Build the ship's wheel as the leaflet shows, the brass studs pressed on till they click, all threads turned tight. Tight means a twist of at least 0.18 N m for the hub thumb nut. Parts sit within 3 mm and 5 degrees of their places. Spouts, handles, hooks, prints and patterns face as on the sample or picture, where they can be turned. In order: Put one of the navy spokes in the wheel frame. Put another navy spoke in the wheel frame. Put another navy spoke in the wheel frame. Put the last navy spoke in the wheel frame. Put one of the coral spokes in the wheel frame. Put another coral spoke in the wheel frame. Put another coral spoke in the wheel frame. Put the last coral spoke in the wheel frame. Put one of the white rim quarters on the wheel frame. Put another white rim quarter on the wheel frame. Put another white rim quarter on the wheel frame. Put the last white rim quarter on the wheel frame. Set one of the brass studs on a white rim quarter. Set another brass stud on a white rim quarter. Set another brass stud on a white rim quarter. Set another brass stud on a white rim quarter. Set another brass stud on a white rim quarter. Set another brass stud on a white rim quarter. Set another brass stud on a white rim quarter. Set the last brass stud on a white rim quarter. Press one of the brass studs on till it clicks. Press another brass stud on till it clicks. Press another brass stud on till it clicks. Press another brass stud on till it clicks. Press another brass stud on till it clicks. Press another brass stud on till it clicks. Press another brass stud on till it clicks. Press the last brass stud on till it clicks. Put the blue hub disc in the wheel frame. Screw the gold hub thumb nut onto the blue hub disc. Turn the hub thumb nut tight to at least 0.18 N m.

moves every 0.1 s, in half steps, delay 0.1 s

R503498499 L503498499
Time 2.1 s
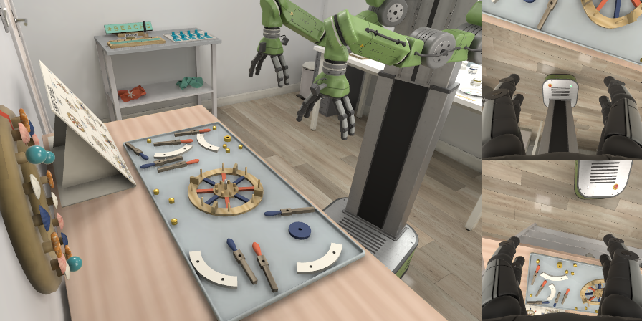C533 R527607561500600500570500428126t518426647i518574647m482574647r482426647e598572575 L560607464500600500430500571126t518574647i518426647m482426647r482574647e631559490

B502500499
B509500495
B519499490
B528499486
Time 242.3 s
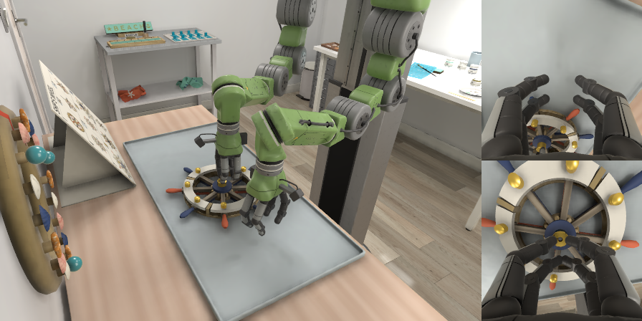C533 R493644450500600500495500600011t519486645i518513645m482505645r482495646e526596519 L516641402499600500429500430040t519528647i518472647m482472646r482528646e571596453

R495500485500620500500
R493500486498620499500t500514494i500479490m500477487r500523487
R489500488498620499500i500477489m500476486r500524486
R487500491500620500500t500515493i500476488m500475485r500525485
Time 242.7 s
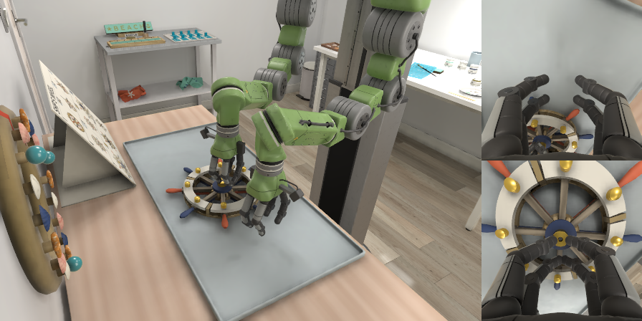C533 R492644447500600500573500569011t519486645i518513645m482505646r482495646e525598515 L516641402499600500429500430040t519528647i518472647m482472646r482528646e571596453

R484500495500620500500t500516492i500475487m500474484r500526484
R481500500500620500500t500517492i500474486m500473484r500527483
R482500502500620500500t500518491i500473485m500472482r500528482
R481500507500620500500i500472484m500471481r500529481
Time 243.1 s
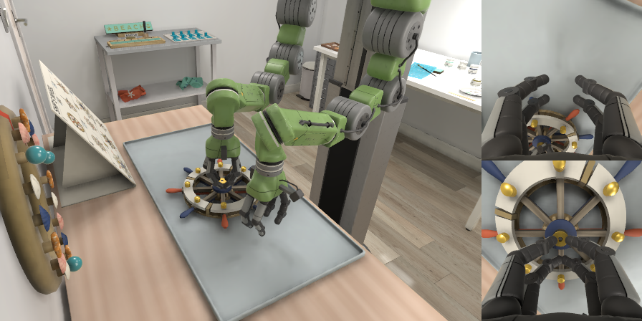C533 R488644445500600500599500489011t519486645i518513646m482505645r482495646e522599512 L516642401500600500429500430040t519528647i518472647m482472646r482528646e571596453

R483500511499620502500t500519490i500471483m500470480r500530480
R486500515499620502500t500520489i500470482r500531479
R488500518500620500500t500521489i500469482m500468479r500532478
R491500521500620500500t500522488i500468480m500467477r500533477
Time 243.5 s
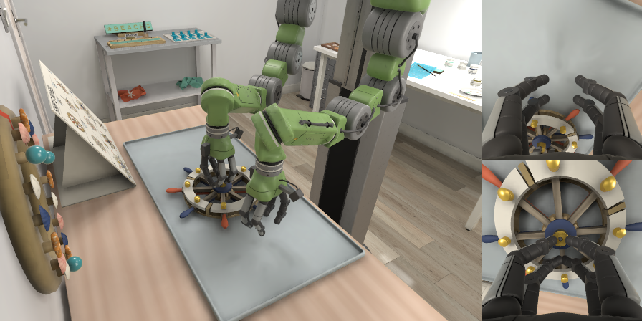C533 R485644447500600500556500417011t519486645i518513645m482505645r482495645e521602513 L516641402500600500429500430040t519528647i518472647m482472646r482528646e571596453

R496500521500620500500i500467480r500534476
R500500522500620500500t499523488i500466479m500466476r500535475
R505500522500622500500t499524487i500465478m500465475r500536474
R507500522500620500500t499525486i500464477m500464473r500536473
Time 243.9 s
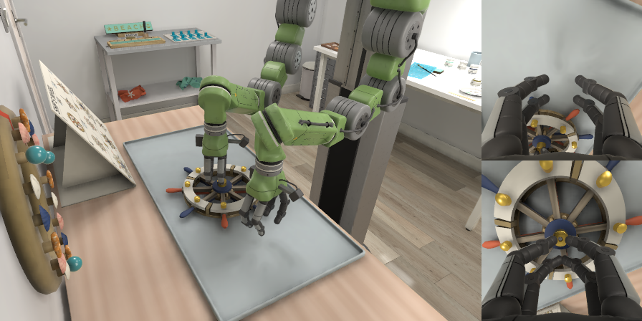C533 R484644450499600500473500404011t519486645i518513646m482505645r482495645e521606515 L516641402500600500429500430040t519528647i518472647m482472646r482528646e571596453

R511502519499620497500i500463475m500463472r500537471
R513502516499620497500t500526485i500462474m500462471r500538471e503510509
R516500513501616498500t500527484i500461473m500462470r500539469e506508506
R515500510500598500500i500460473m500461469e507508504
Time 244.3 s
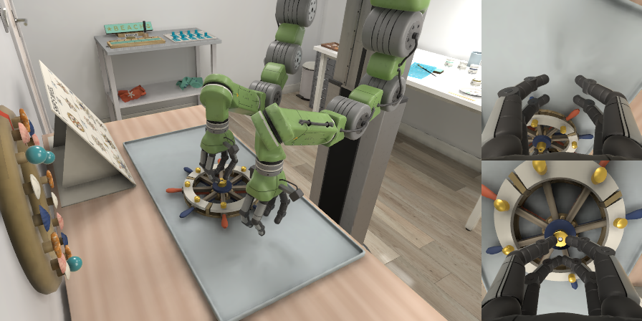C533 R486644453500600500409500458011t519486645i518513646m482505645r482496645e522609517 L516641402499600500429500430040t519528647i518472647m482472646r482528646e571596453

R513500506500574500500t500528483i500459471m500460468r500540467e505506503
R509500504500542500500t500529482i500458470m500459467r500541466
Ri500458469m500459465r500542465
Rt499530481i500457468m500458464r500542464
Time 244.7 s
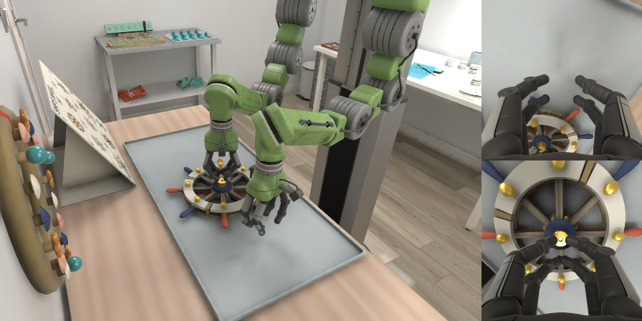C533 R488644454499600500400499492011t519486645i518513646m482505645r482496645e523610517 L516641402500600500429500430040t519528647i518472647m482472646r482528646e571596453

R502500501t499531480i500456467m500457463r500543463
Rm500458464
Rt499523487i500465478m500468476r500532476
R502498501t499507497i500487494m500493494r500507494
Rt499495501i500505501m500513501r500487501
R502498501501494498500t499493502i500508501m500516502r500485502
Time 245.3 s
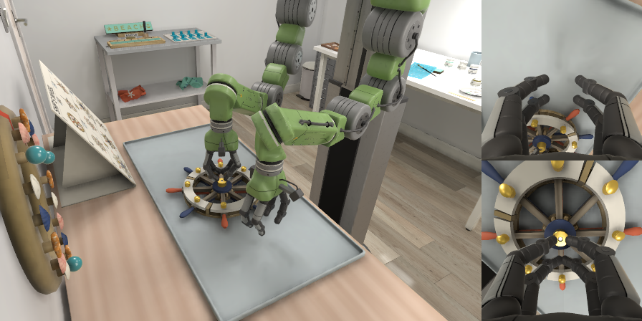C533 R488644454499600500400499492011t519486645i518513645m482507644r482493644e523610517 L516641402500600500429500430040t519528647i518472647m482472646r482528646e571596453

R499498502500474500500t500492502i500509501
R494498501500448500500t500492502r500492501
R488498500500418500500t500498500i500502500
R486498496500396500500t500501500i500499500m500501500
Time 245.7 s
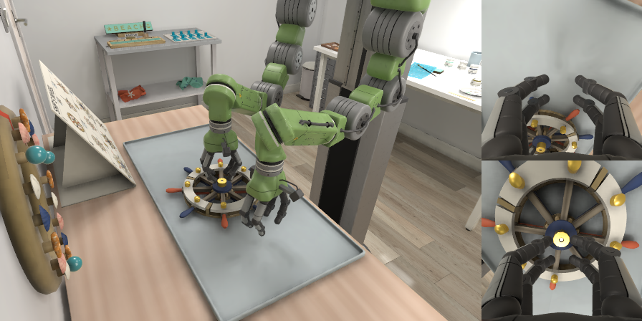C533 R486644453500600500409500458028t518477647i518522646m482520647r482480647e522608517 L516641402500600500429500430040t519528647i518472647m482472646r482528646e571596453

R487498491500386500500
R489498488500384500500
R492498487500384500500
R497498486499384502500
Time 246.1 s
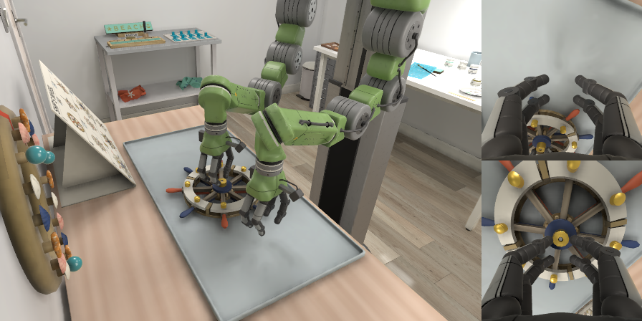C533 R484644451500600500470500405025t518479647i518520646m482521647r482479646e520604515 L516641402500600500429500430040t519528647i518472647m482472646r482528646e571596453

R502498487499384502500
R504498486500384500500
R507498486500384500500
R510500488500384500500
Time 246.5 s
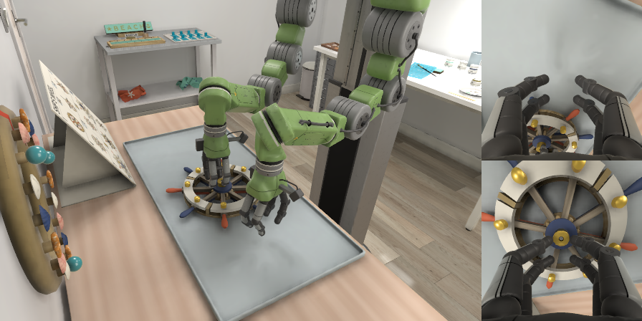C533 R484644447500600500551500414025t518479647i518520646m482521647r482479646e520601513 L516641402500600500429500430040t519528647i518472647m482472646r482528646e571596453

R514500493500386500500
R516498494500384500500
R517498497500384500500
R519498500500384500500
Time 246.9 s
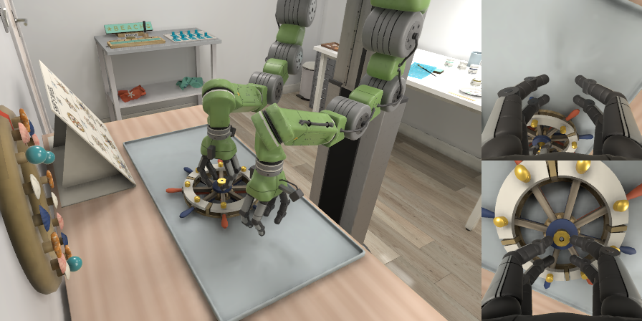C533 R487644445500600500598500480025t518479647i518520646m482521647r482479646e522599512 L516641402500600500429500430040t519528647i518472647m482472646r482528646e571596453

R518500505500384500500
R517498507500384500500
R517500511500384500500
R515500514500384500500
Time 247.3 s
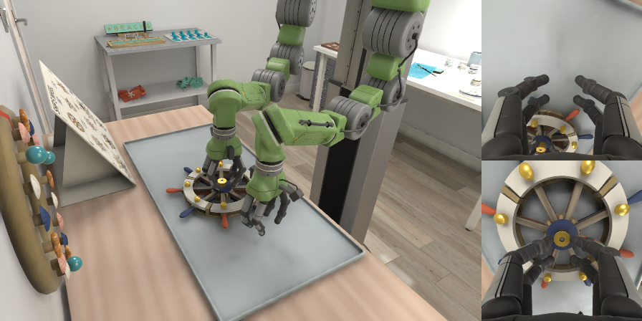C533 R491645446500600500580500560025t518479647i518520646m482521647r482479646e524597514 L516641402500600500429500430040t519528647i518472647m482472646r482528646e571596453

R511498517500384500500
R510498518500384500500
R504500519500384500500
R501500520500386500500
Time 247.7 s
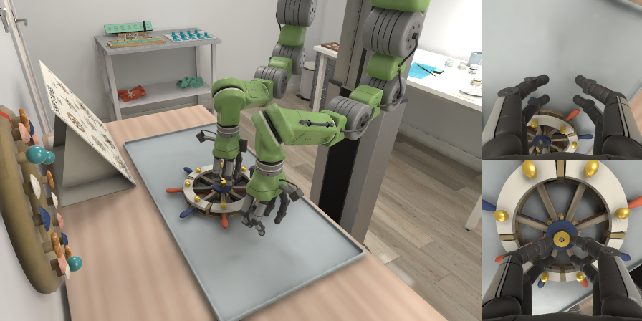C533 R493645449500600500509500600025t518479647i518520646m482521647r482479646e526595518 L516641402500600500429500430040t519528647i518472647m482472646r482528646e571596453

R497498519500386500500
R495498518500384500500
R491500518500382500500
R488500514500388500500
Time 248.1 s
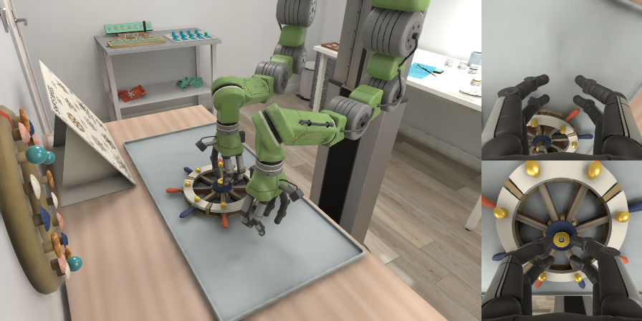C533 R491645453500600500432500574025t518479647i518520646m482521647r482479646e526593521 L516641402500600500429500430040t519528647i518472647m482472646r482528646e571596453

R490500512500406500500
R490498508500428500500
R494498506500460500500e497480501 Le498502499
R501498503500486500500
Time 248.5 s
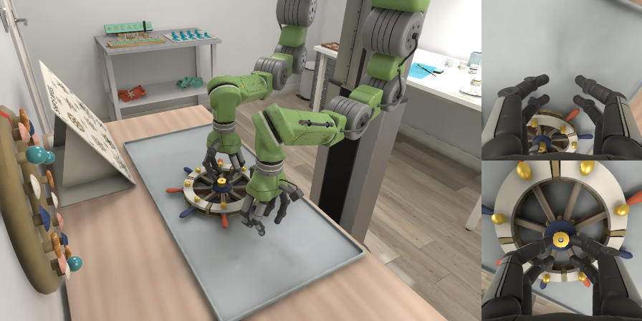C533 R489645454500600500404500529025t518479647i518520646m482521647r482479646e526589522 L516641402500600500429500430040t519528647i518472647m482472646r482528646e571596453

hold
hold
Rt500504500i500498500m500497500r500503500
Rt500506500i500495500m500495500r500505500
Rt500501500
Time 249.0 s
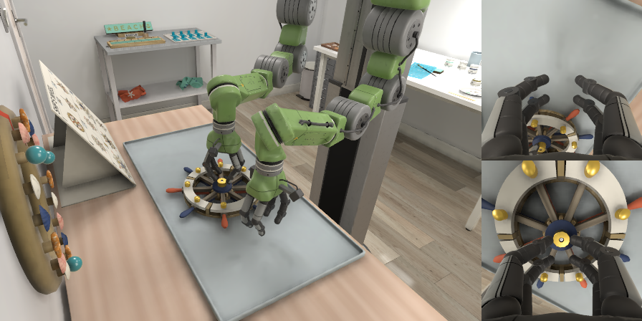C533 R490645454500600500404500529023t518481647i518520647m482518647r482482647e526589522 L516641402500600500429500430040t519528647i518472647m482472646r482528646e571596453

Rt500500499i500501500m500495500r500505500
Rm500495500r500505500
Rm500495500r500505500
Rm500495500r500505500
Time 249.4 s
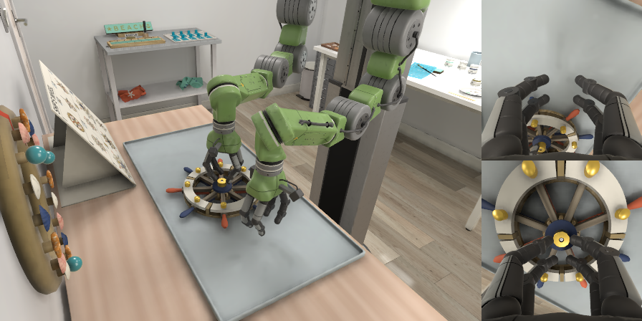C533 R490645454500600500404500529024t518480647i518521647m482513647r482487647e526589522 L516641402500600500429500430040t519528647i518472647m482472646r482528646e571596453

Rm500495500r500505500
Ri500499500m500495500r500505500
Rm500495500r500505500
Rt500506498i500491497m500492496r500508496
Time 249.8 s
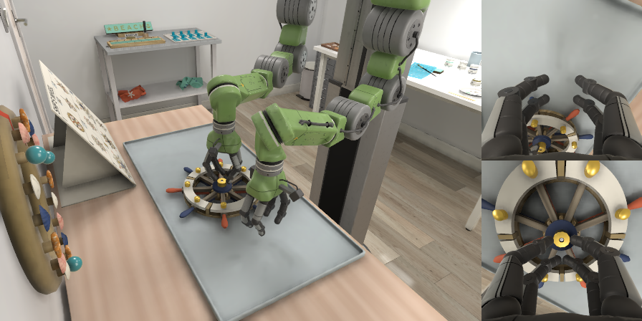C533 R490645454500600500404500529024t518480647i518520647m482507647r482493647e526589522 L516641402500600500429500430040t519528647i518472647m482472646r482528646e571596453

Ri500491497m500492496
Rt500507498i500491497r500507496
Ri500493498
Ri500493498m500493497r500508497
R501502503t500503499i500493498m500491496r500509496
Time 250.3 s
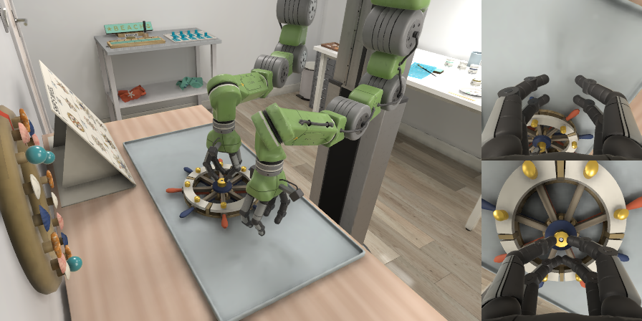C533 R489644454500600500404500529013t518486645i518515645m482506646r482494646e526588522 L516641402500600500429500430040t519528647i518472647m482472646r482528646e571596453

Rt500504499i500492498m500490496r500510496
R502502504500504500500i500491497m500488495r500511495
R504500501500524500500t500506498i500489496m500487494r500513494
R507498500500548500500t500507497i500488495m500486493r500514493
R512498496500578500500i500487495m500485493r500515493
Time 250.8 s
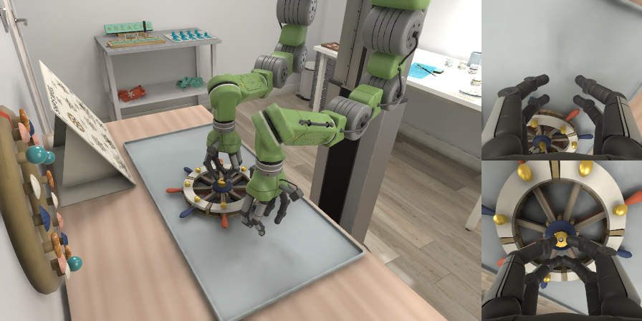C533 R490644454500600500410500544012t518486645i518515645m482505646r482494646e526589522 L516641402500600500429500430040t519528647i518472647m482472646r482528646e571596453

R513498494500598500500t500508497i500486494m500484492r500516492
R511498491498608499500t500509496i500485494m500483491r500518491
R509498487498610499500t500510496i500483493m500482490r500519490
R506498487500610500500t501511495i500482492m500481489r500520489
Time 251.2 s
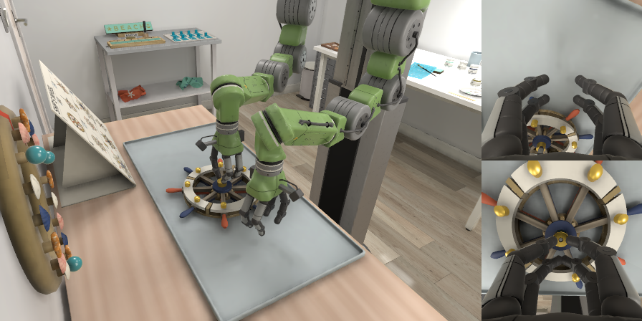C533 R492644451500600500464500593012t518487645i518514645m482505646r482495645e526593520 L516641402500600500429500430040t519528647i518472647m482472646r482528646e571596453

R503498485500610500500t501512494i500481491m500479488r500521488
R500500486498610499500t501513494i500480490m500478487r500522488
R495498485498610499500i500478490m500477487r500523487
R492498487500610500500t500514493i500477489m500476486r500524486
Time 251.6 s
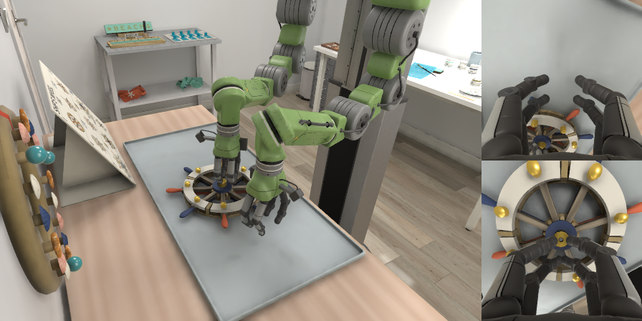C533 R492644448500600500542500591012t518487645i518515645m482505645r482495645e525595517 L516641402500600500429500430040t519528647i518472647m482472646r482528646e571596453

R488500490500610500500t500515493i500476488m500475485r500525485
R487500491499610502500t500516492i500475487m500474484r500526484
R484498495499610502500t501517492i500474486m500473483r500527483
R482498498497610501500t501517491i500472485m500472482r500528482
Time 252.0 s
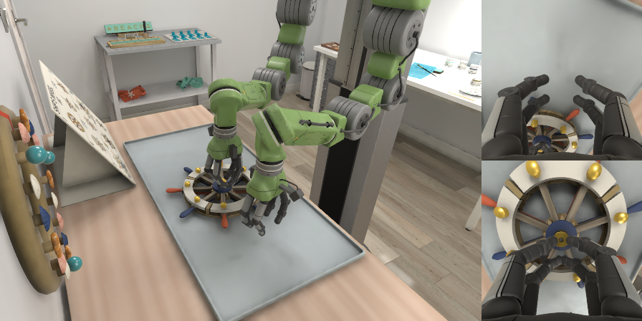C533 R490644446500600500594500534012t518487645i518515645m482505645r482495645e523597514 L516641402499600500429500430040t519528647i518472647m482472646r482528646e571596453

R483498501497610501500t501518490m500471481r500529481
R482500505500608500500t500519490i500470483m500470480r500530480
R483500508500606500500t500520490i500469483m500469479r500531480
R486500510500590500500t500521489i500468482m500468478r500532479
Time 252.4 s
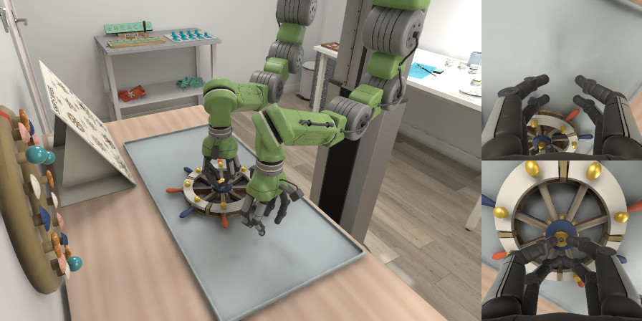C533 R487644446500600500591500458012t518487645i518515645m482505645r482495645e521599513 L516641402500600500429500430040t519528647i518472647m482472646r482528646e571596453

R490498508499568502500i500467481m500467477r500533478
R494498506499538502500t501522488i500466480m500466476r500534477
R497498505t501523487i500465479m500465475r500534475
Ri500464478m500464474r500535475
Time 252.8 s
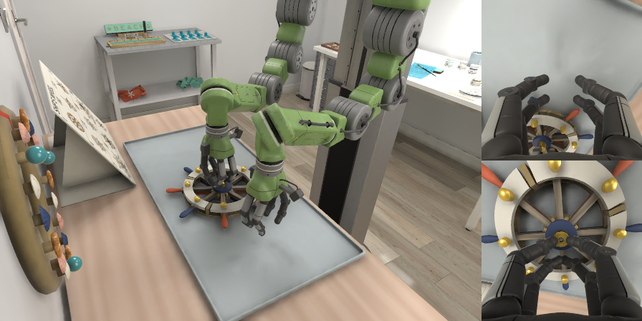C533 R486644447500600499572499431012t518487645i518515646m482505645r482495645e521600513 L516641402500600500429500430040t519528647i518472647m482472646r482528646e571596453

Rt500524486i500463477m500464473r500536473
Rt500525485i500462475m500463471r500537472
hold
R499498504500502500500t500527484i500460474m500461470r500538470
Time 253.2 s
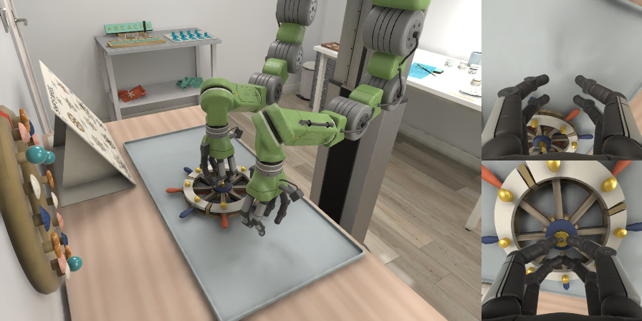C533 R485644447500600499572499431012t518487645i518515645m482505645r482495645e521600513 L516641402500600500429500430040t519528647i518472647m482472646r482528646e571596453

R497498505500520500500i500460473m500461469r500539469
R494498508502540501500t500528483i500459472m500460468r500540468
R493498510502550501500t501529482i500458470m500459466r500541466
R496498509500548500500
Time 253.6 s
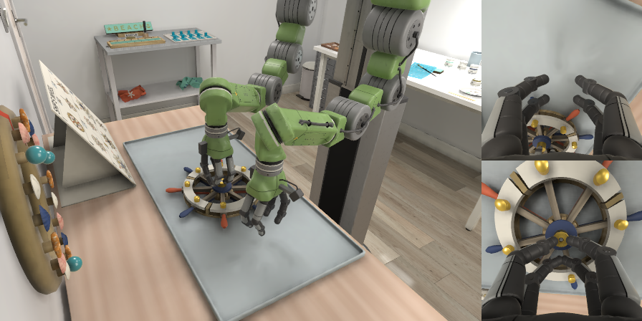C533 R485644447500600500553500415012t518487645i518515645m482505645r482495645e521601513 L516641402500600500429500430040t519528647i518472647m482472646r482528646e571596453

R497498508499530502500t501530481i500456468m500458464r500542464
Rt500531480i500456467m500457463
hold
R501498503500500500500
